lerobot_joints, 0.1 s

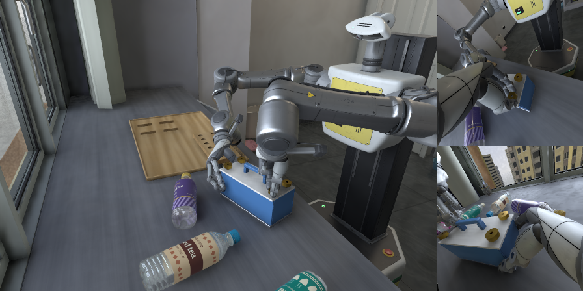R joints 80 49 -92 103 25 -12 132, 674 61 40, -16 80 -57, 98 20 0, 86, tips 10 -1 134, 25 105 137, 7 97 135, -11 46 60. L joints 92 55 -74 70 136 -96 -87, 666 230 110, 2 0 -100, 58 81 1, 14, tips 16 -36 134, 26 -66 135, 7 -66 135, -11 -47 60. Torso joints 481. Base. Camera 1076 702 521, -43 -79 -43, -88 48 0
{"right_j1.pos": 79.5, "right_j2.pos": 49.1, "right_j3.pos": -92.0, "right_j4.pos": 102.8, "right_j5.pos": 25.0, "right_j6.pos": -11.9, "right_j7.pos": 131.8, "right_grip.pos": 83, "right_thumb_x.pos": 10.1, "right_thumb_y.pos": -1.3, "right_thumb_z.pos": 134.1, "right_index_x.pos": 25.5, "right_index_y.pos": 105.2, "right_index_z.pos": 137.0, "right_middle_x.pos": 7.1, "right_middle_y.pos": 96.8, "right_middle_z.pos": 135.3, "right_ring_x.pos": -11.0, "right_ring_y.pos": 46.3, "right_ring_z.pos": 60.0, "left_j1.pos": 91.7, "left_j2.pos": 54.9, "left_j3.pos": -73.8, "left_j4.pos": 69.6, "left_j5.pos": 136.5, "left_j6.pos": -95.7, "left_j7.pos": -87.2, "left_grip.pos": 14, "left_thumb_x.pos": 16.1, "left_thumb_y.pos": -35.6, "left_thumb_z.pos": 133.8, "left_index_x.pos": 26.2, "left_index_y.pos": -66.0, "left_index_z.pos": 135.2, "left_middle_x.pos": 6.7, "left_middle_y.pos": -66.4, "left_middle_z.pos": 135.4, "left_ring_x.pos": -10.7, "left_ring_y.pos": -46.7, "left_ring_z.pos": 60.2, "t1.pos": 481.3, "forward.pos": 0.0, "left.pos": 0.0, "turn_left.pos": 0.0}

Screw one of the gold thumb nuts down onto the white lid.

{"right_j1.pos": 79.8, "right_j2.pos": 49.0, "right_j3.pos": -92.3, "right_j4.pos": 102.8, "right_j5.pos": 25.2, "right_j6.pos": -11.8, "right_j7.pos": 131.7, "right_grip.pos": 68, "right_thumb_x.pos": 6.1, "right_thumb_y.pos": 30.7, "right_thumb_z.pos": 133.1, "right_index_x.pos": 25.3, "right_index_y.pos": 95.0, "right_index_z.pos": 139.0, "right_middle_x.pos": 6.7, "right_middle_y.pos": 79.4, "right_middle_z.pos": 133.0, "right_ring_x.pos": -11.0, "right_ring_y.pos": 46.4, "right_ring_z.pos": 60.1, "left_j1.pos": 93.1, "left_j2.pos": 49.7, "left_j3.pos": -74.8, "left_j4.pos": 63.0, "left_j5.pos": 136.0, "left_j6.pos": -105.9, "left_j7.pos": -99.6, "left_grip.pos": 0, "left_thumb_x.pos": 16.1, "left_thumb_y.pos": -51.4, "left_thumb_z.pos": 128.9, "left_index_x.pos": 24.7, "left_index_y.pos": -60.0, "left_index_z.pos": 132.9, "left_middle_x.pos": 6.3, "left_middle_y.pos": -58.0, "left_middle_z.pos": 132.1, "left_ring_x.pos": -10.7, "left_ring_y.pos": -46.8, "left_ring_z.pos": 60.3, "t1.pos": 481.9, "forward.pos": 0.0, "left.pos": 0.1, "turn_left.pos": 0.0}
